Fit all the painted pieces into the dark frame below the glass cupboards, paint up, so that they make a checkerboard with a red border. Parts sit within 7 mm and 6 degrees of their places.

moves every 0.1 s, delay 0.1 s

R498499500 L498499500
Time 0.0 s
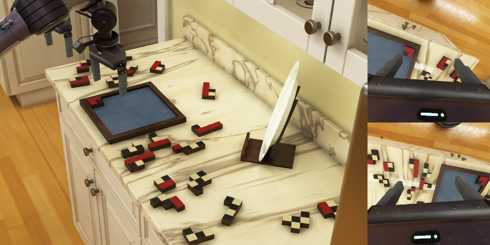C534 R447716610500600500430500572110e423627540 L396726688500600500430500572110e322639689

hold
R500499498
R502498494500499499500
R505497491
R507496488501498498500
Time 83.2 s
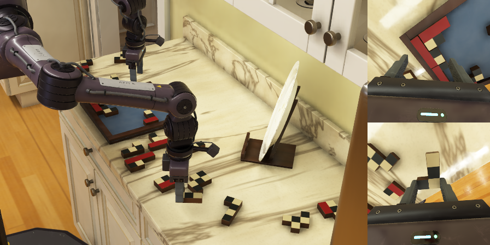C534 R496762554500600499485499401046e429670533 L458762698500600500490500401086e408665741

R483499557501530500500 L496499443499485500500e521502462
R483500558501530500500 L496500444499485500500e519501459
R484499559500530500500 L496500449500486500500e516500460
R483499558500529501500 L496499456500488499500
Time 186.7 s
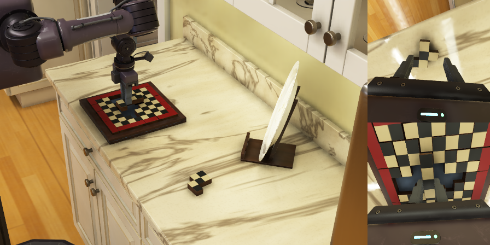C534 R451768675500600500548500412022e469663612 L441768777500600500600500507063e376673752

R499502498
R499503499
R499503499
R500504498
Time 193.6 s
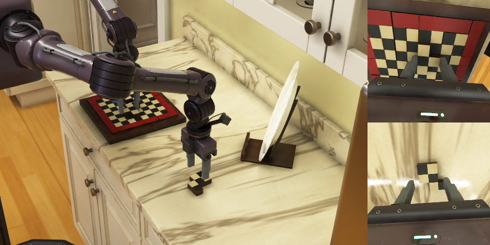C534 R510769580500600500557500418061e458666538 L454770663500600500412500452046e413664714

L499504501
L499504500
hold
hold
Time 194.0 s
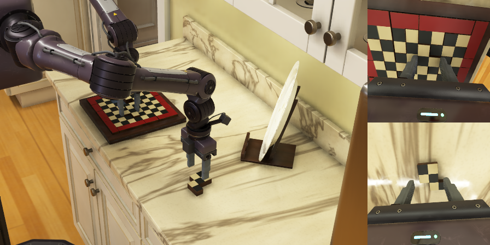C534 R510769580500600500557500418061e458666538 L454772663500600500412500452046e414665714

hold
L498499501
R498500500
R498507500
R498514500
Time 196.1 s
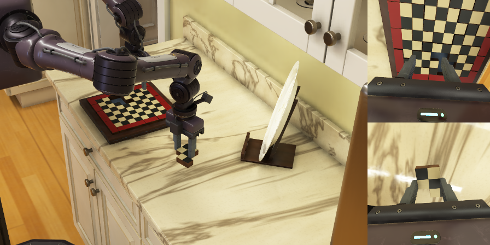C534 R497762600500600500577500437046e461664542 L460763690500600500412500452053e405658727

R467499549501480500500 L510499555
R466500549500480500500e519495535 L510499554
R466499550500480500500e519494540 L509499551
R467498551500480500500e517496543 L508499546
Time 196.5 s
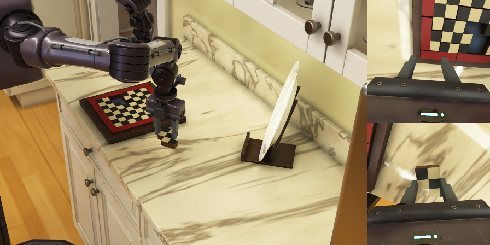C534 R483762622500600500593500463046e469663556 L465762714500600500412500452053e401658733

R467499550500480500500e515498547 L506499534e501501499
R467499550500480500500e512499551 L503499522
R467499549501480500500e508500553 L501499510
R466499549501480500500
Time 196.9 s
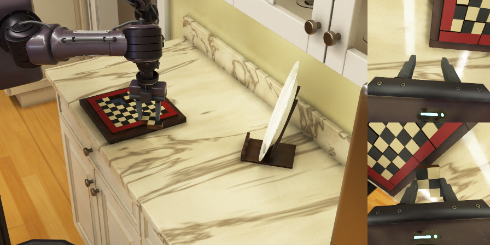C534 R469762644500600500600500494046e474662578 L467763725500600500412500452053e400658733

R467498550501481500500
R467499550500480500500
R467499550500480500500
R467500549500481500500
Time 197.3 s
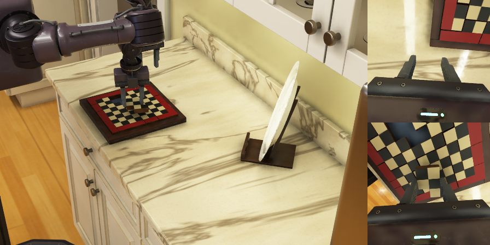C534 R454762667500600500597500525046e472663602 L467762725500600500412500452053e400658733

R470501545500482500500
R474502538501484500500
R482507525501489500500
R490511512501494500500
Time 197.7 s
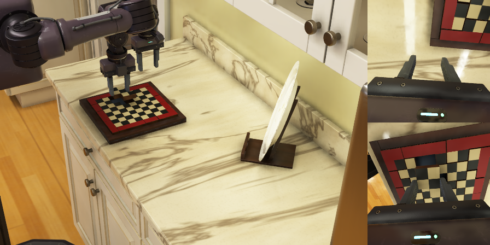C534 R443764684500600499589500546046e465664620 L467763725500600500412500452053e400658733

R496508504
hold
hold
hold
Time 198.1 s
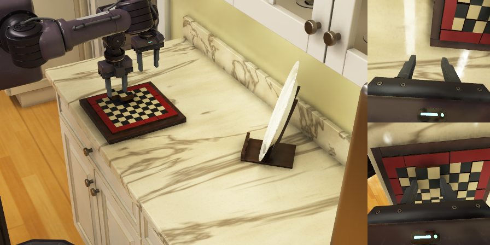C534 R442766685500600500588500548046e464666622 L467763725500600500412500452053e400658733

hold
hold
R500499498
R501499497 L499499499
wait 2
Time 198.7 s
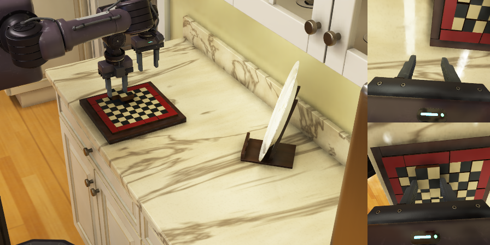C534 R442766685500600500588500548046e465666621 L467763725500600500412500452053e400658733

hold
R499501499
R499503498
R499503498
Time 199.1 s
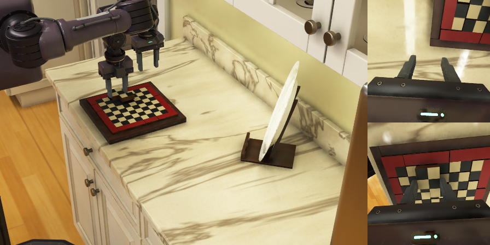C534 R442767685500600500588500548046e465666621 L467763725500600500412500452053e400658733

R499502498
R499502498
R499502499
R499502499
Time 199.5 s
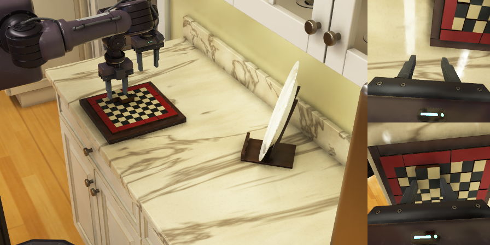C534 R442768684500600500588500548046e465667622 L467763725500600500412500452053e400658733

R499502499 L499499499
R500503499
R500504499
R499504499
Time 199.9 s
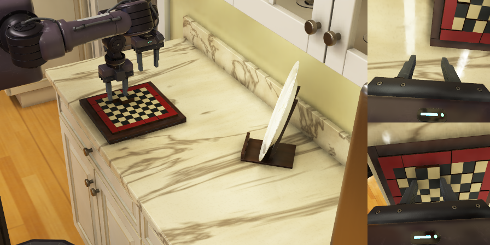C534 R442770684500600500588500548046e464668622 L467762725500600500412500452053e400658733

R499504499
R499503498
hold
hold
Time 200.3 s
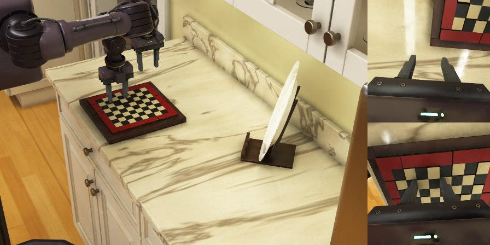C534 R442772684500600500588500548046e464669622 L467762725500600500412500452053e400658733

hold
R500499499500500500510
R500499499500500500506
R499499499
hold
R499493499 L496495504500500500504
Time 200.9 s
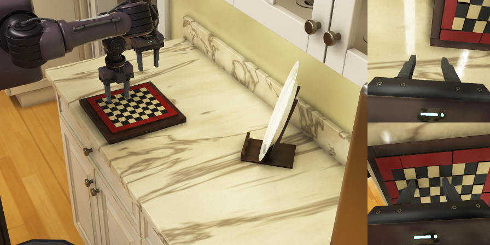C534 R442772684500600500588500548052e464669622 L467762725500600500412500452053e400658733

R499481499e500487500 L491488513e492500509
R504475490 L488485518500499500507e488500513
R513478475 L488486517e490496509
R521485461500500500503 L493490511
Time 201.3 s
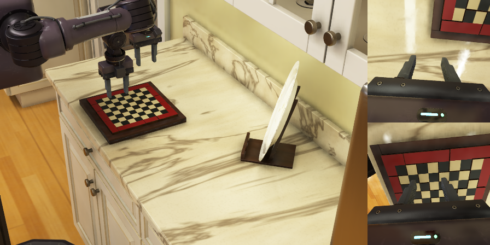C534 R444764682500600500588500548052e467662616 L463758732500600500413500451060e394656738

R527490452 L497495502
R528494448500500500505 L499498498
R528494449
R527494451499500500500
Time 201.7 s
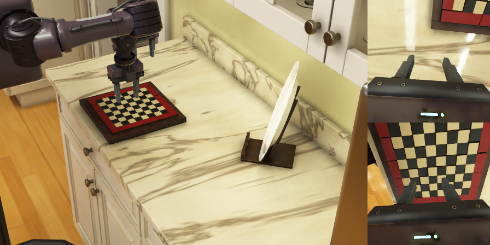C534 R456760661500600501588500548057e473658593 L462756733500600500413500451060e394655739

R526493452
R525494453
R523495457
R518496466500500500503e494497468
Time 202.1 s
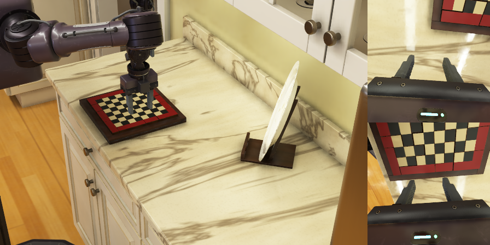C534 R468757640500600500588500548057e472656571 L462756734500600500413500451060e393655739

R513497476e495497480
R507498486e497499490
R502499494e499500498
hold
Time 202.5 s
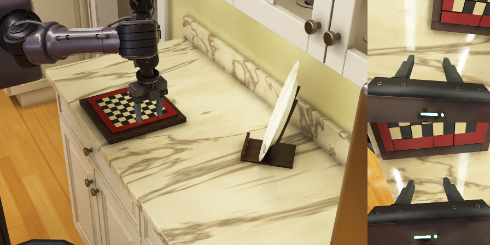C534 R473757631500600500588500548060e470656564 L462756733500600500413500451060e394655739

hold
hold
hold
hold
hold
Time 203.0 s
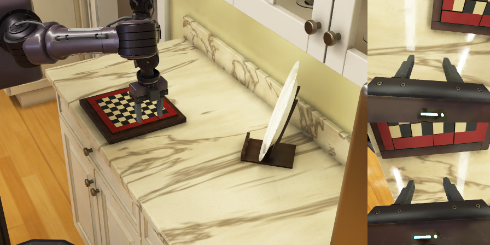C534 R473756631500600500588500548060e470655564 L462756733500600500413500451060e394655739

hold
R498499501 L499499501
hold
hold
L498500500
